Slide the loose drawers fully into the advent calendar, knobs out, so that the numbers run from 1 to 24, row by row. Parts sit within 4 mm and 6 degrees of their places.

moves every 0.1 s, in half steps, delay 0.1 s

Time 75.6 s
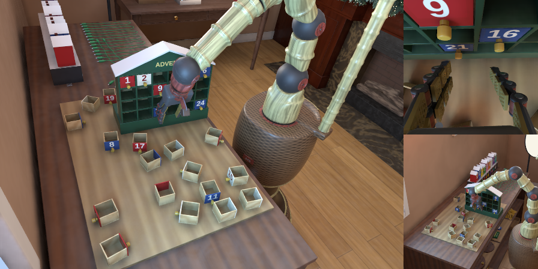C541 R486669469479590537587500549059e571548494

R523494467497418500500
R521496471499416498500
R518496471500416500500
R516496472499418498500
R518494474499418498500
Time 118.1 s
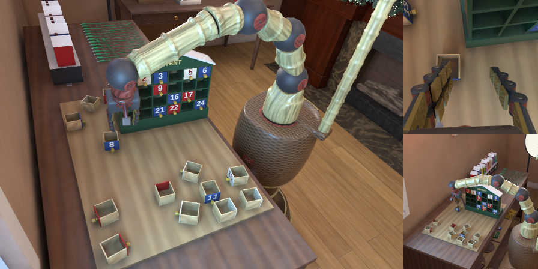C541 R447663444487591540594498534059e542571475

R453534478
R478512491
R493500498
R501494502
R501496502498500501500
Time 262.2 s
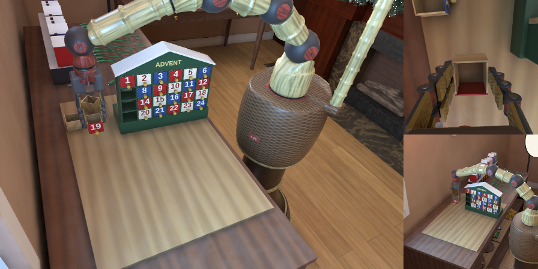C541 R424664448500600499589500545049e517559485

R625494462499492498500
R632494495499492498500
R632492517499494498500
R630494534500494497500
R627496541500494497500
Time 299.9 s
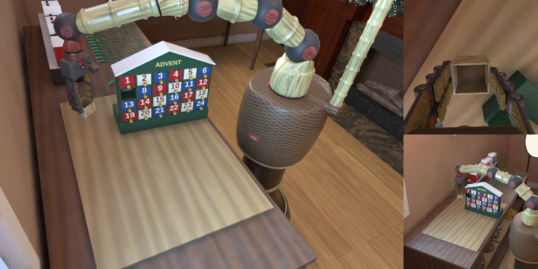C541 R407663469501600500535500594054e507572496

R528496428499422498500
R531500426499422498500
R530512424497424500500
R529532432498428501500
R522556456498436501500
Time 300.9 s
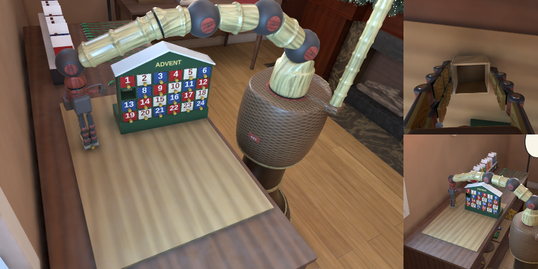C541 R415679446501600501442500581054e509579482

hold
hold
hold
hold
hold
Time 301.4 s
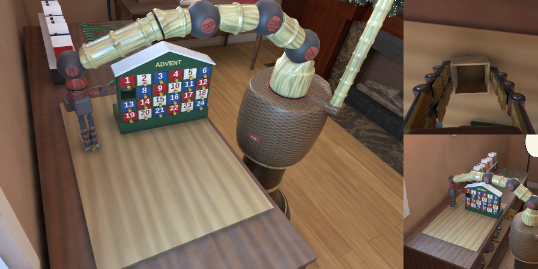C541 R415680446501600500442501581059e509580482

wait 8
R504496502
hold
Re495540496
R503496500
hold
R503496500500500500495
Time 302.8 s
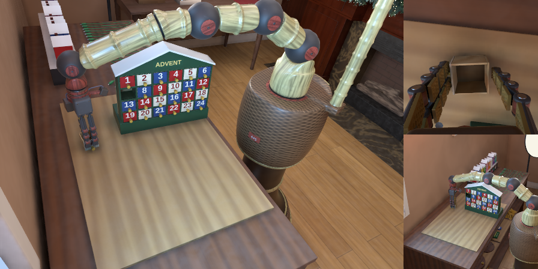C541 R415680446501600500442501581064e509581482

R506482501
R506462501
R504446499498516504500
R504450499495538509500
R505460496494558515500
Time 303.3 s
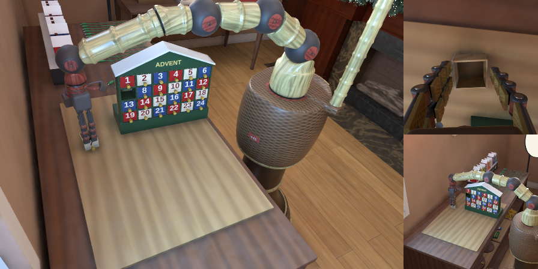C541 R415675446500600500445501583059e510577483

R506468495495568519500
R508476491496572521500
R510480490499572521500
R511486489501574522500
R512488486503574520500
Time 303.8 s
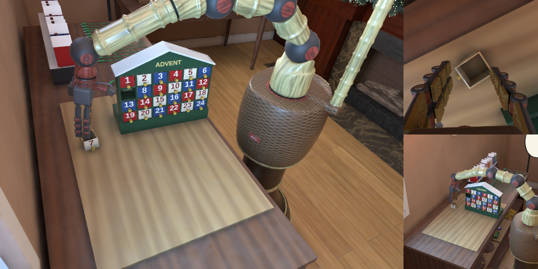C541 R416668444484599500499500600059e519563483

R515492486506574521500
R513494485509574521500
R516498485512572519500
R515500486512568516500
R514506489511556511500
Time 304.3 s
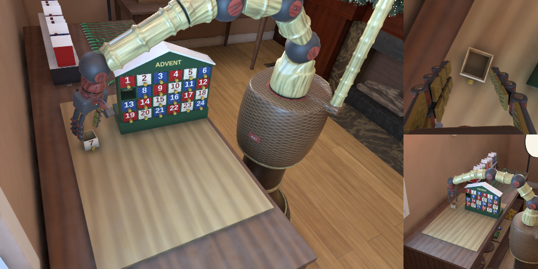C541 R419667440473594520560500580059e524564474

R511512491509538508500
R508508497504520505500
R507502500501508502500
R504494502
hold
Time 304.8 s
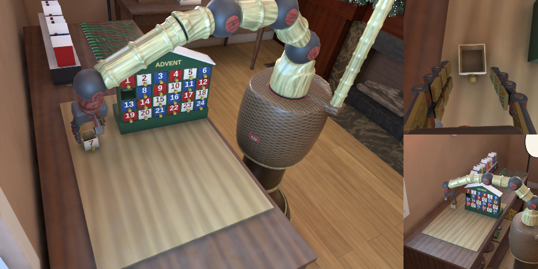C541 R420670438475591534581500558059e523572468

hold
hold
hold
R501496502
hold
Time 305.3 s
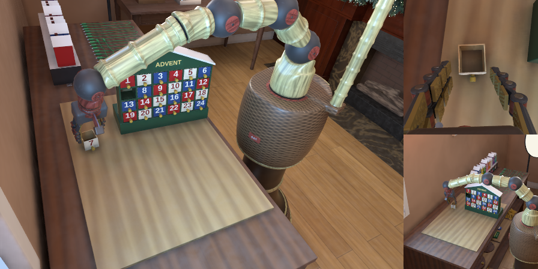C541 R420670438475591534581500559059e522572468

hold
hold
R500506507
R498520514
R499538516
R500546513
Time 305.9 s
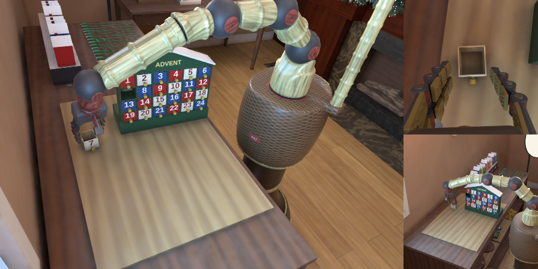C541 R420672440475591534581500559059e522573468

R503542508
R502532503501502502486
R504516502
R506506501
hold
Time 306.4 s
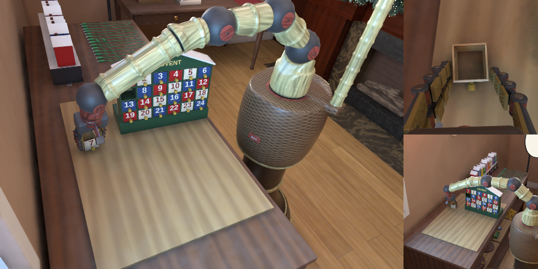C541 R419682441476591535582500558059e520579468

hold
R503496500
R503492500
R504476499500500500494
R511454501
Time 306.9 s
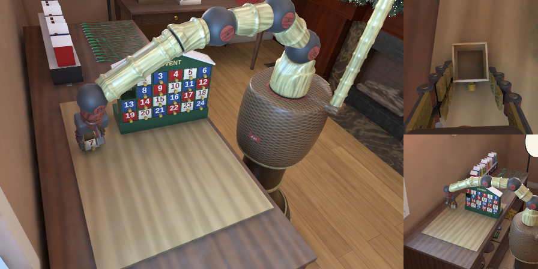C541 R419682441475591535582500558049e520579468

R537430502502500503500
R565416503506500505500
R590412502509500505500
R602418502512502506500
R608426503512504506500
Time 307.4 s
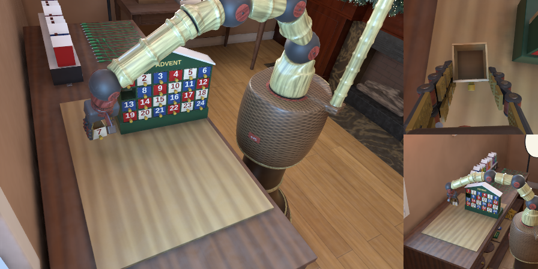C541 R430666442472589537581501558049e530561469

R608428506512504506500
R605426512512504506500
R598428523511502504500
R560446539507502502500
R520468553504502499500
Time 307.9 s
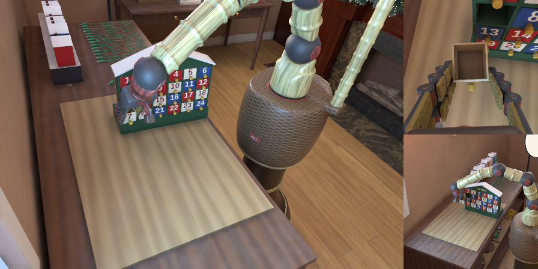C541 R457649444467583545582501557049e550541472

R494488548
R488494530
R495496514
R501496504501500502500
hold
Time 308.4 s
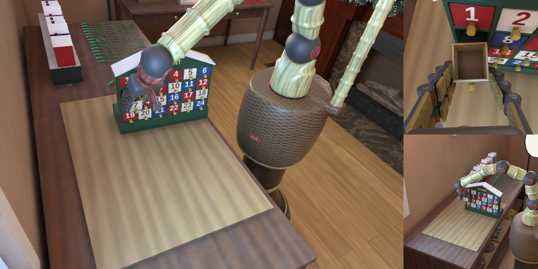C541 R458645453468582547583499556049e553537477

Re503524500
hold
hold
hold
hold
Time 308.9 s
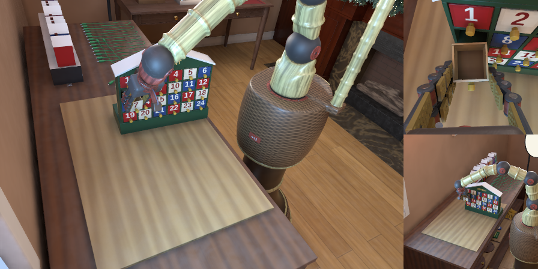C541 R458645453468582548583500556049e553538477

hold
R502496503
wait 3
R501498504
R499498508
R497498512497500500500
R498498514
R498498514
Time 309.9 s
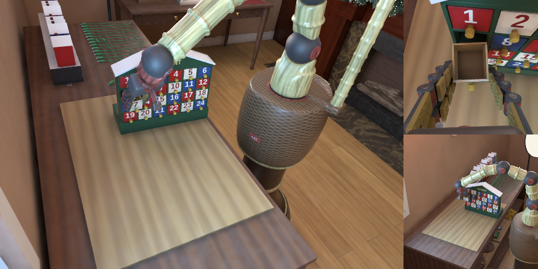C541 R458645454468582547583500556049e553538478

R501502512
R503502510
R502500509496504498500
R499494508495508496500
R496494511494510495500
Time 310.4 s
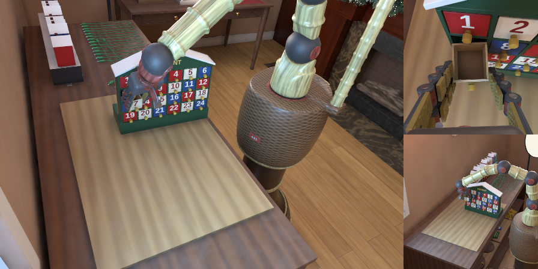C541 R457646456468583546583501556049e553538479

R494494512494510495500
R494492512492508496500
R496492511493508498500
R496492511493508498500
R496494511495510496500
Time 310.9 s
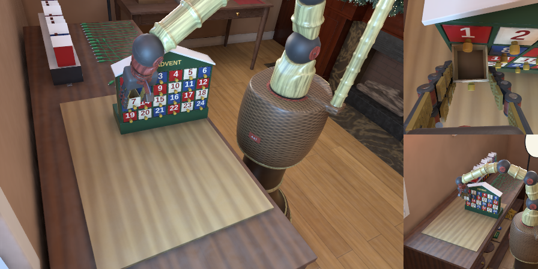C541 R455645458474587543586501551049e551537481

R495494514495508496500
R496494511493508498500
R496494511493508498500
R496492511495508496500
R497494510496504498500
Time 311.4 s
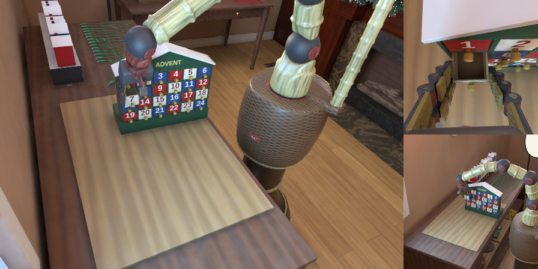C541 R453644460479589540590501545049e548537483

Re493518498
hold
hold
hold
hold
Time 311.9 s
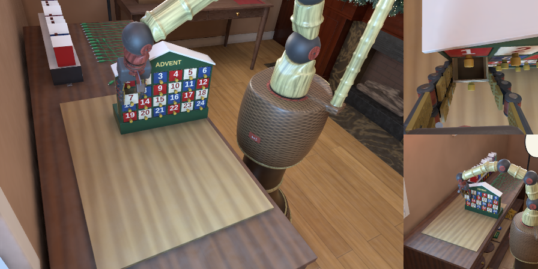C541 R452643461481590538590501543049e548538484

hold
hold
hold
R503498500500500500510
hold
R503496500
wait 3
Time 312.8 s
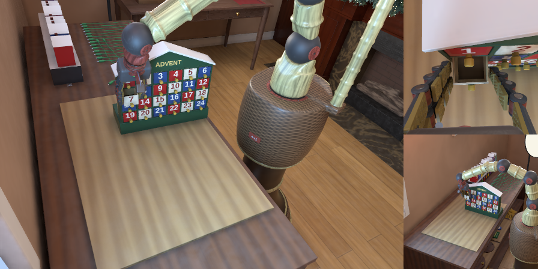C541 R452643461481590538590501543059e548538484

R505498496
R513498480
R519498465
R524496456
R525496461
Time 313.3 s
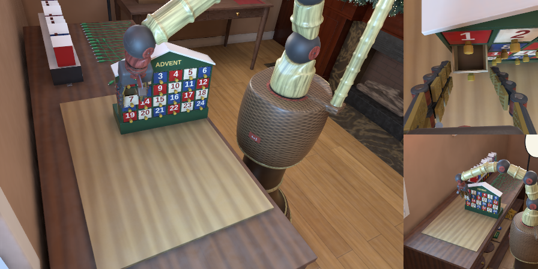C541 R455644456481590538590501543059e548538482

R527496479
R524496502
R519494521
R512494531
R499494538
